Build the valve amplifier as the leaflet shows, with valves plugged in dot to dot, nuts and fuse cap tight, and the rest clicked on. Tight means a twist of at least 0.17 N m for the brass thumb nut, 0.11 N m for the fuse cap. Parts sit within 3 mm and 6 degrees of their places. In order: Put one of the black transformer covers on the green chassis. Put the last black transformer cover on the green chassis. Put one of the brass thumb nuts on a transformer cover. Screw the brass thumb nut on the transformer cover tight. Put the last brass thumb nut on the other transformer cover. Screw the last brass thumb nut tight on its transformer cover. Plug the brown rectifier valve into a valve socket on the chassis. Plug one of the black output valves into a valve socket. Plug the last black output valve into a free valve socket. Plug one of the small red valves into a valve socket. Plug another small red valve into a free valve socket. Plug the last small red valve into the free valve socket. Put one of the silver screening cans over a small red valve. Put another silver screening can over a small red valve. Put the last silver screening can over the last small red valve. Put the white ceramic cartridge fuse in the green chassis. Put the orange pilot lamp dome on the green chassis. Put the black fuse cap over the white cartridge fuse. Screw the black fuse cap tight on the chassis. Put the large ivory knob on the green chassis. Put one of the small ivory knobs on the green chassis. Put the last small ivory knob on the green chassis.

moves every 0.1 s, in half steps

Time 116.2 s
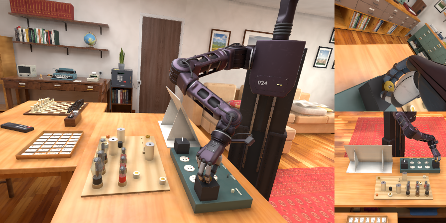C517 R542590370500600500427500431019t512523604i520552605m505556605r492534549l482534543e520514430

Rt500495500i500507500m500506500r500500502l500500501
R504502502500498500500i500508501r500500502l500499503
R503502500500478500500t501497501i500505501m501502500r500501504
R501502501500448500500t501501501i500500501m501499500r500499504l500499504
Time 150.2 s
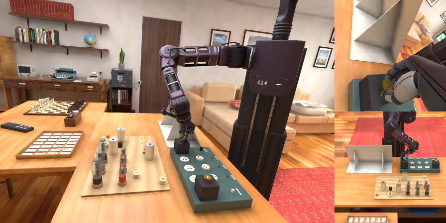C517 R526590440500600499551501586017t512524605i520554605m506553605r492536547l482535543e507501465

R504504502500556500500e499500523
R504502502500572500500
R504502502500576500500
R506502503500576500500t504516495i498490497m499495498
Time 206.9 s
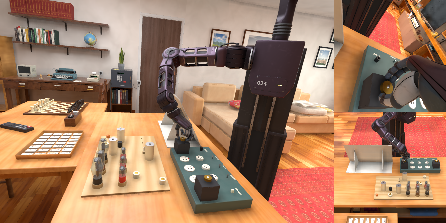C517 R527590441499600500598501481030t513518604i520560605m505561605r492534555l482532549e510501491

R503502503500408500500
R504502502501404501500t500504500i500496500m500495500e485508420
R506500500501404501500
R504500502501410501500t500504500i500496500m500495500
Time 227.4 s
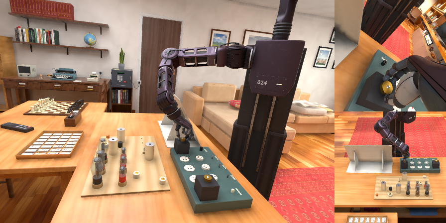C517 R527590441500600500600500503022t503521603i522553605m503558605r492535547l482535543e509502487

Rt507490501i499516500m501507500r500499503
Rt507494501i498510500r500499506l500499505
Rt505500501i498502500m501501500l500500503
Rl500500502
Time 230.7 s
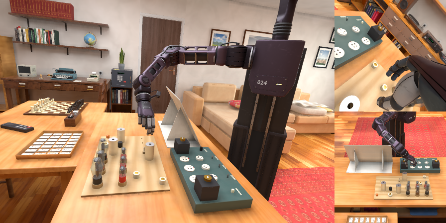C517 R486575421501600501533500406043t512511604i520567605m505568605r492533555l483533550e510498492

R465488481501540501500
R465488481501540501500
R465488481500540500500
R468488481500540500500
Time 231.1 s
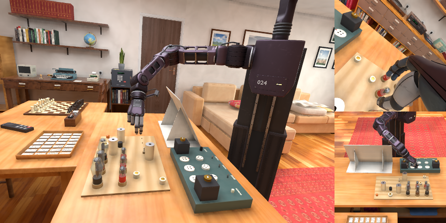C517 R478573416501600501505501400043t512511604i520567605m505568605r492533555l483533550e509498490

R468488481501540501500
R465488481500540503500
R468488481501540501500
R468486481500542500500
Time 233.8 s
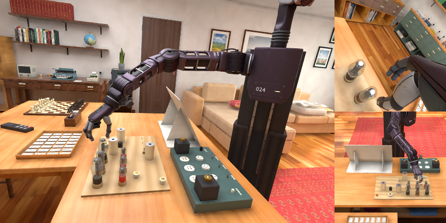C517 R445578400502600501420502440043t512511604i520567605m505568605r492533555l483533550e507504461

R514546503e503566480
R515530505e502556484
R515512505
hold
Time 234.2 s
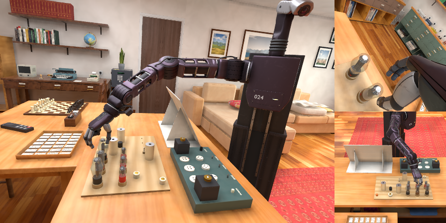C517 R445584400502600501420502440043t512511604i520567605m505568605r492533555l483533550e507512462

hold
hold
hold
R515504505499486501500
R517512503497472503500
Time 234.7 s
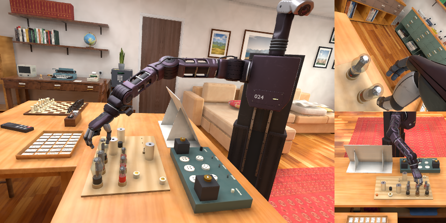C517 R445584399502600501422502438043t512511604i520567605m505568605r492533555l483533550e507513462

R515516505498464504500
R514516503498466504500
R515520505500478503500
R517524503
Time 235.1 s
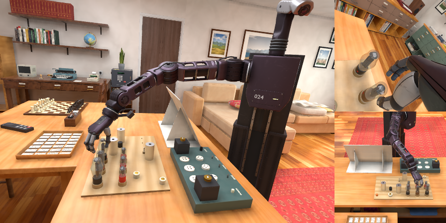C517 R445589400500600499437500423043t512511604i520567605m505568605r492533555l483533550e507519462

R517526503
R517526503t500506500i500495500m500495500
R515520505
R515512505i500495500m500495500
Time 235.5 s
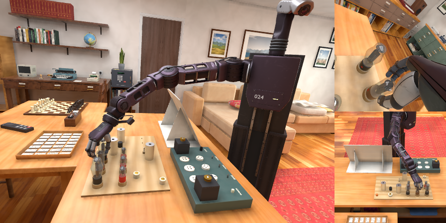C517 R445595400500600500437500422036t512515604i520563605m505564605r492533555l483533550e508523460

R517502503500500500500t500504500i500496500m500495500
Rt500504500i500496500m500495500
Ri500496500m500495500
Rt500504500i500496500m501495500
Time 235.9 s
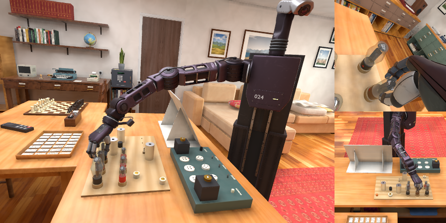C517 R445596399500600499437500422027t512519604i520559605m505558605r492533555l483533550e508524459

Rt500499500i500496500m501500500
Rt500501499i499501500m500499499
Rt501509498i499498499m500496498l500500499
Rt502516497i499495499m499493498r500500498l500500498
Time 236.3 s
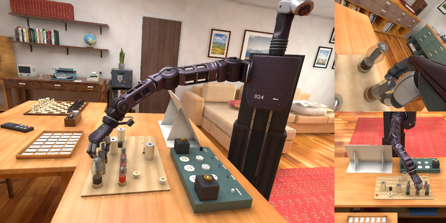C517 R445596399500600499437500422026t512519604i520558605m505557605r492533555l483533550e508524459

Rt501513497
Rr500500497l501500498
Rl501500498
Rr500500498
Rr500500498l500500498
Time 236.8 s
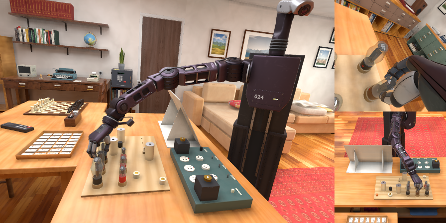C517 R445596399500600499437500422024t513521604i520558605m505557605r492533551l483533546e508524459

hold
R514492503r500500498l500500498
hold
R517492503
Rt500511498r499501499l500501499
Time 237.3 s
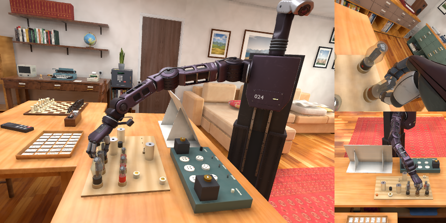C517 R445596399500600499437500422024t513521604i520558605m505557605r492533549l483533544e508524459

hold
R515488505
R515480505t500511497r500501499l500501499
R515472505
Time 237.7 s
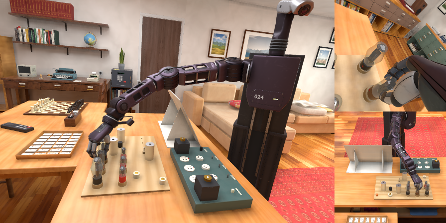C517 R445595400500600499437500422024t512521604i520557605m505557605r492534548l482534544e508523460

R516464502
R516454502
R516440502
R524424499501502501500r500501499l500501500e497464506
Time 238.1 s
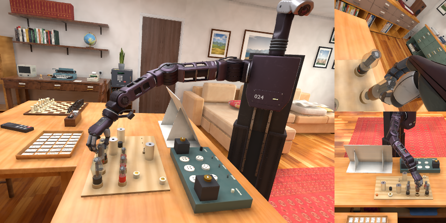C517 R445587399500600499437500422024t512521604i520557605m505557605r492535548l482535543e507518463

R541412494501506501500e497452517
R568422488t501512497i499494498e495452521
R598454479500502500500t501514496i499493498m500492497r500501500e501468518
R617488475500496500500t501516496i499492498e501486513
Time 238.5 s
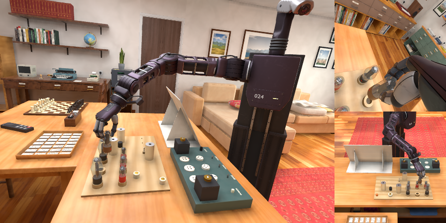C517 R453574397499600499435499424024t512521604i520557605m505557605r492535547l482535543e506508471

R624508477501492499500m500491497e501496507
R624514485501488499500e500502503
R623516491500484497500e500504503
R625516498500478497500e500508506
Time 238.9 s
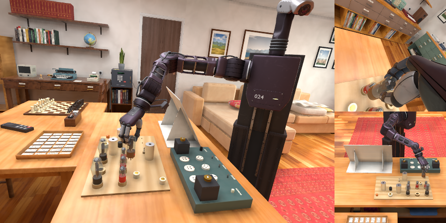C517 R476574392498600499440498420023t512521604i520557605m505557605r492536547l482535543e507507475

R626516505501474499500e500510508
R624516512501468499500e501510510
R624516521500464497500e504506516
R619516527500460497500
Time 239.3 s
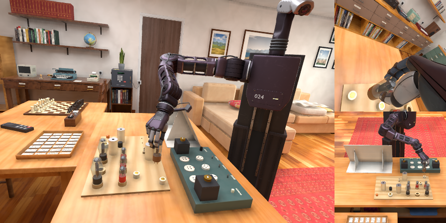C517 R499577393499600499456498410023t512521604i520557605m505557605r492536547l482535543e507509480

R612514532501460499500
R604516534501458499500
R594518535501458499500
R580518532501462499500
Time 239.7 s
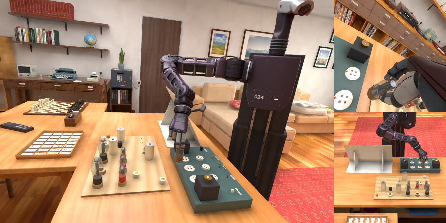C517 R522580400500600498486498401023t512521604i520557605m505556605r492536547l482535543e508510484

R564518527501468499500
R547516521501478499500
R536514515
R524510508500496500500
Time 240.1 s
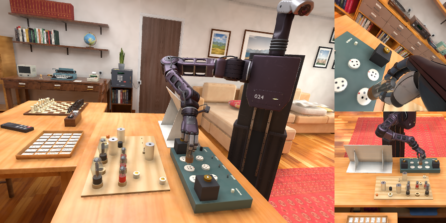C517 R531582404500600499502499400023t512521604i520557605m505556605r492536547l482535543e508512486

R515506505
hold
R507502502501500499500
hold
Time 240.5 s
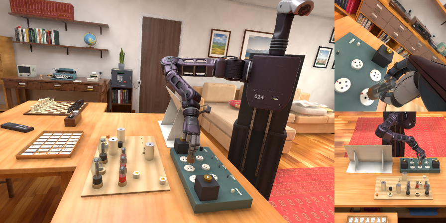C517 R533582405501600499503498400023t512521604i520557605m505556605r492536547l482535543e508512486

hold
R506510500500504500500
R504516502499506501500
R506520503
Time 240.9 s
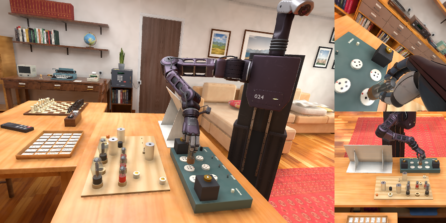C517 R532583405501600498501498400023t512521604i520557605m505556605r492536547l482535543e508512485

R506518503501502501500
R506516503
R506516500
R506516500
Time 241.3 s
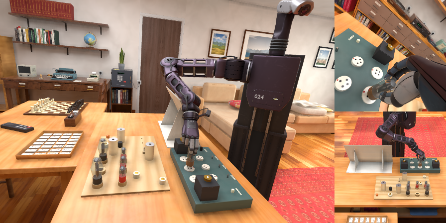C517 R532587405500600499500499400023t512521604i520557605m505556605r492536547l482535543e508513484

R506514500
R507510502
hold
hold
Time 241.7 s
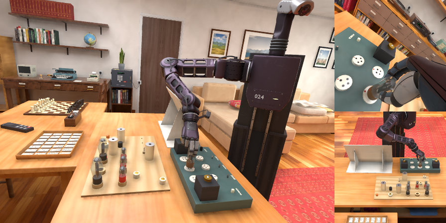C517 R532588405500600499499499400023t513521604i520557605m505556605r492536547l482535543e508514484

hold
R507512502t501525491i498488496m500488495
R507518502t502530488i498485495m500486494
R504522502t502531488i498484495m500485494
R504522502
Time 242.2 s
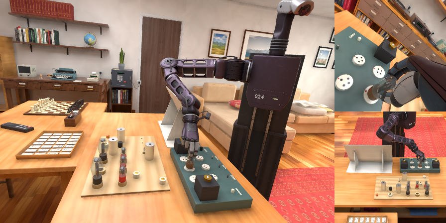C517 R532589405500600498500498400022t513522604i520557605m505556605r492536547l482535543e508514483

R504526502
R504528502
R504524502
Rt504532486i498485495m500485493
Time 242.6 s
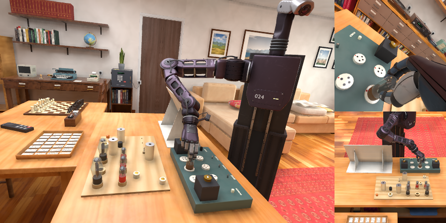C517 R532591405500600498500498400022t513522604i520556605m505556605r492536547l482535543e508515482

hold
hold
R506508503
R506498503
R506496503
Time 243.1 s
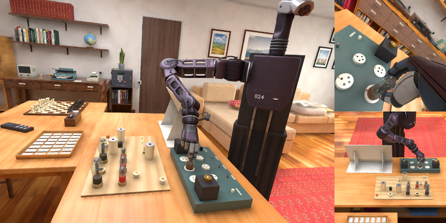C517 R532590405500600499499499400022t513521604i521556605m505556605r492536547l482535543e508515482

hold
Rt502529489i497486496m500486495
Rt503531487i497485495m500484493
hold
Rt501516496i499491498m499491497
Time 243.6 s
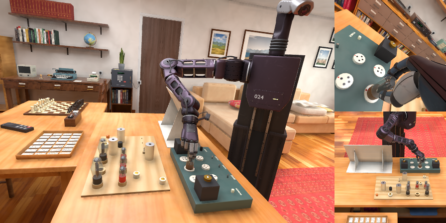C517 R532590405500600499499499400023t514522604i520557605m506556605r492536547l482535543e508515483

R508502500t499500500i501500500m499500500
Rt500498500i500502500m499502500
Rt500497500i500504500m500504500
Rt500491500i500510500m500510500r500500501l500500501
Rt500490500i500509500m500510500r500499504l500498504
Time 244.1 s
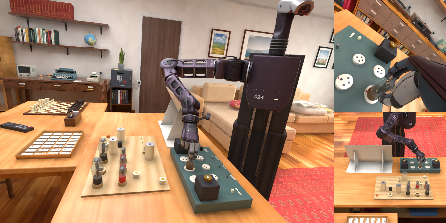C517 R532590405500600498500498400033t513516605i520562606m505562606r492536548l482536543e508515483

Rt500494500m500506500r500499503l500499503
Ri499501500r500498505l501498504
hold
Rr500499504l501499502
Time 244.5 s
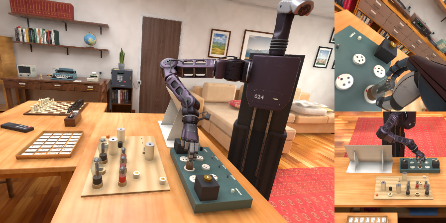C517 R532590405500600499500499400045t513510605i520568605m505568606r492534552l482533547e508515483

Rr500500502l500500502
R506506503t499501500
R507508502
hold
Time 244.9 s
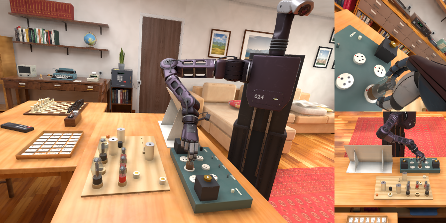C517 R532590405500600498500498400044t512511605i520567606m505568606r492534555l482533550e508515483

hold
hold
R483500497500502500500
R458496487500504500500m500499500
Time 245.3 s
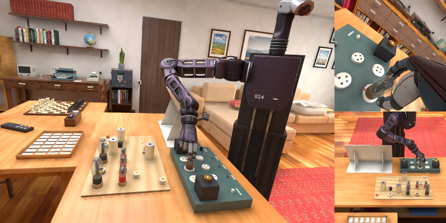C517 R529590404500600499499499400044t512511605i520567606m505568606r492534555l482533550e508515483

R431490480500514500500
R416488475501522501500
R405486472501528501500
R403486470501530501500
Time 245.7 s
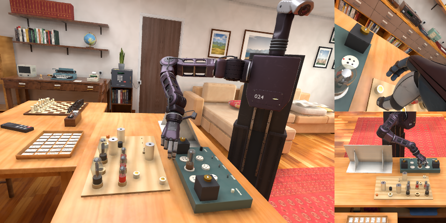C517 R511587399500600499484499401043t512511605i520567606m505567606r492534555l482533550e508512482

R403484470500532500500
R402484472500532500500
R402484472501530501500
R405486472501530501500
